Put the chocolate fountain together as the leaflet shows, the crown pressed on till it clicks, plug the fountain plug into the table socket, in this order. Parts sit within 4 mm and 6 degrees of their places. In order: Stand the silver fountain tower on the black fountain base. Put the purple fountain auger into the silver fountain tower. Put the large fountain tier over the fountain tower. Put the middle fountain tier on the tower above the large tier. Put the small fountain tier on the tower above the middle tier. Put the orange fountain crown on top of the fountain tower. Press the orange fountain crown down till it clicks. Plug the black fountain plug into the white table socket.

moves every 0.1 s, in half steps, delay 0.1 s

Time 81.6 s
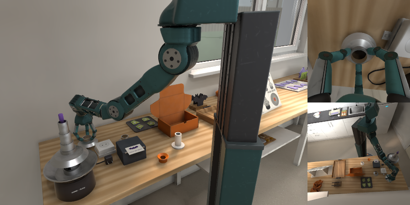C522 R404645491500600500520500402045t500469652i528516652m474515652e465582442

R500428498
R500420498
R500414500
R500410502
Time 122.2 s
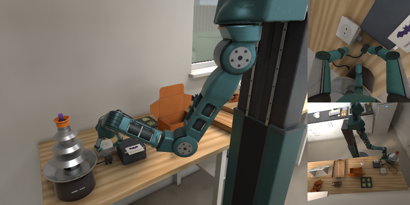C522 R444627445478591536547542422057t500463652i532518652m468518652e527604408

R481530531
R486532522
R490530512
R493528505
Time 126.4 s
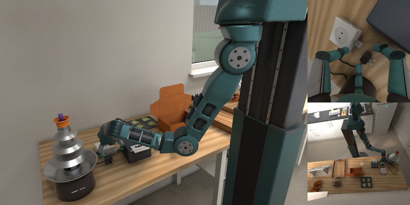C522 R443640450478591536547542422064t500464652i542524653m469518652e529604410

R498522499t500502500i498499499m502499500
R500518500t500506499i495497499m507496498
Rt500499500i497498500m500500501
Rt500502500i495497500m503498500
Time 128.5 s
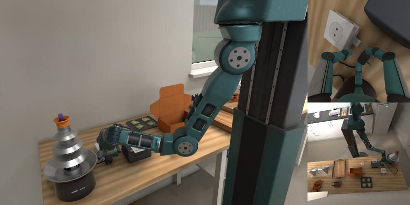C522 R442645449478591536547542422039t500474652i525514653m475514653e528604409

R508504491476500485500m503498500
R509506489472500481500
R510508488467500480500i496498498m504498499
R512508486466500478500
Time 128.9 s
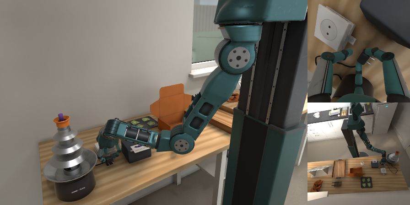C522 R443645447487597522550526417039t500474652i524514653m475514653e525602411

R510506488467500480500m504498499
R509506489467500480500m505497499
R509506492467500480500
R508506494467500480500
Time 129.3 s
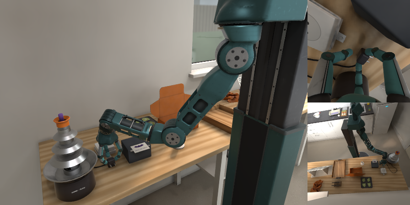C522 R446646444502600497552497415039t500474652i524514653m475514653e518598416

R505508494467500480500m505497498
R504508495467500480500i495497499
R504508495467500480500m505497498
R504508495467500480500
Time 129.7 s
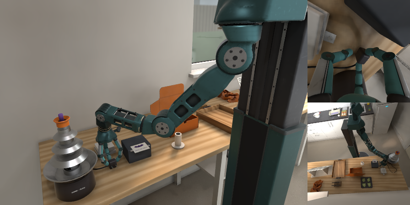C522 R448648442517595473549468419039t500474652i524514653m476514653e510590423

R504508495470500482500i494497498m506497498
R503506497478500486500
R501504498485500493500i494496498
R501502498493500496500
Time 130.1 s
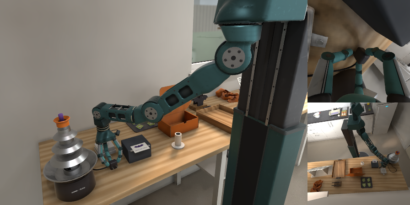C522 R449649440528584453543445428038t500474652i525514653m476514653e500578431

Ri493496497
hold
Rt500505500i497498499m502499499
Rt500510500i498499499m501499499
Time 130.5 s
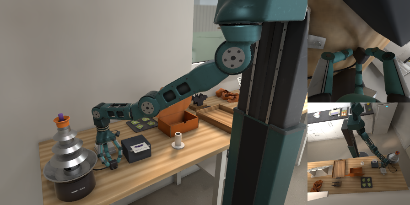C522 R449649440530582450542442430038t500474652i524514653m476514653e499575433

Ri499499499
Rt500502498i491495497m509495497
Rt500507494i480488491m520489491
Rt500515489i470483482m530483483
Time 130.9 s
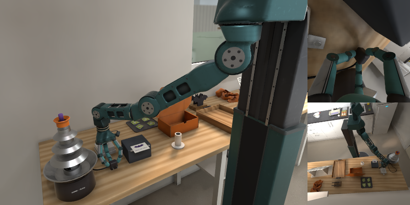C522 R449649440530582451542442430033t500482652i525514653m476514652e499575432

Rt500517490i468481480m532482480
Rt500510494
Rt500504499i467481480m532481480
hold
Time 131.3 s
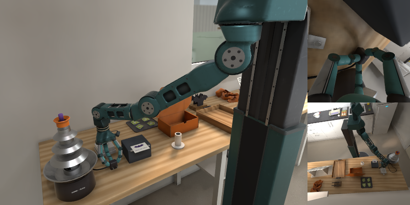C522 R449649440530582451542442430022t500496642i523513652m477513652e499575432

Rt500503499
Rt500504498i466480479m533481479
hold
hold
R502474501
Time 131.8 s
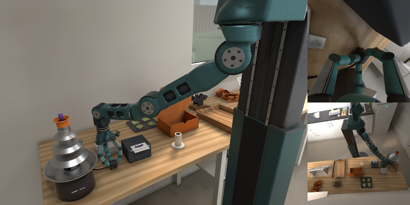C522 R449649440530582451542442430021t500496643i523513652m477513652e499575432

R502448501502500501500
R499434504507502504500
R498432506513502506500
R494450513519500511500
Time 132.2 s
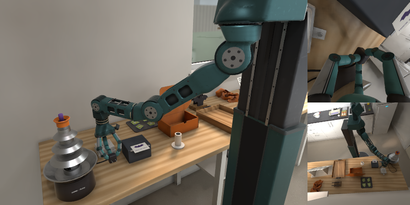C522 R449638441527584454543446427021t500496643i523513652m477513652e501579431

R490474521528498516500
R489486522531500519500
R489488522531500519500
R489490522533500520500
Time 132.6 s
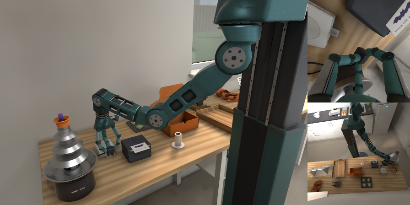C522 R446633446516595472548468419021t500496643i523513652m477513652e506586427

R489492522534500519500
R490492521534500519500
R489492522533500520500
R490494521533500520500
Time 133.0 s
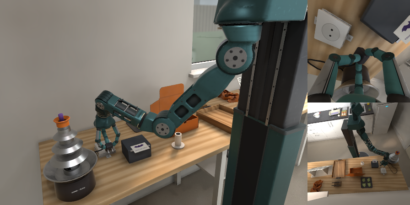C522 R443631451502600497551496414021t500496643i523513652m477513652e511592422

R490496521533500520500
R490498521533500520500
R490498521534500519500
R490500521534500519500
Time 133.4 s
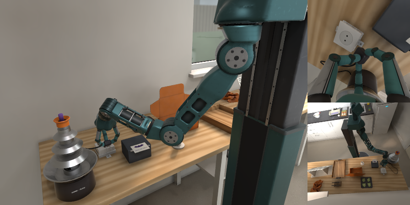C522 R441630457487597521549525417021t500496643i523513652m477513652e518598417

R490502521533500520500
R489502519533500520500
R490504521533500520500
R492504519533500520500
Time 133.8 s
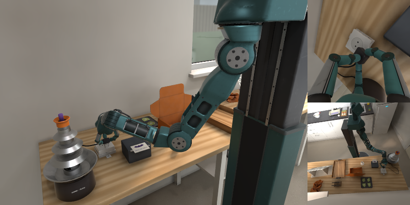C522 R438630462474586544544551426021t500496643i523513652m477513652e524602413

R492504519533500520500
R490504521533500520500
R490506521531500519500
R491504516527500515500
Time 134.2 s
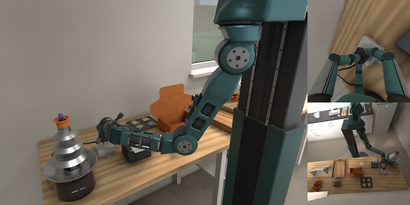C522 R436631467463568563535573441021t500496643i523513652m477513652e529604411

R495502512519500511500
R498498506512500508500
hold
hold
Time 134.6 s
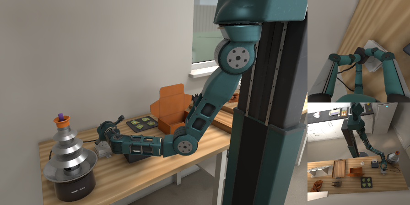C522 R434631469458557570529582451021t500496643i523513652m477513652e529604411

hold
hold
R499510502502500501500
R499520502505502504500
R499522502
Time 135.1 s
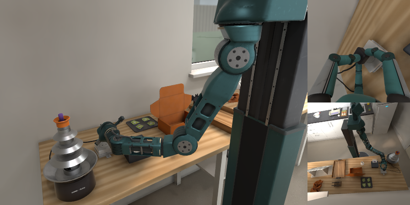C522 R434632470458556571529583451021t500496643i523513652m477513652e529604411

R498516499
R500512500
R500512500
R501514498
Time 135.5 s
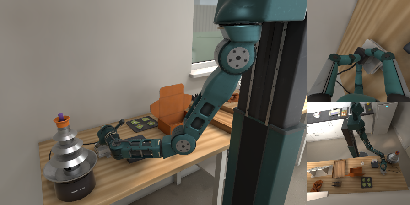C522 R434635470458555572528584452021t500496643i523513652m477513652e527603411

R501514498
hold
R500512500
hold
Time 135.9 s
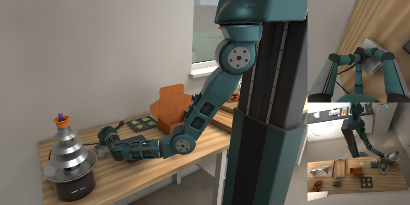C522 R434636469457554572527584453021t500496643i523513652m477513652e527603411

hold
R500518500
R500526500
R500528500
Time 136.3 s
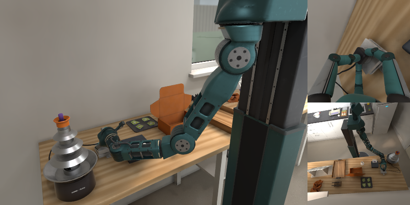C522 R434638470457554572527584453021t500496643i523513652m477513652e526603411

R501530498
R502536501
R502542501
hold
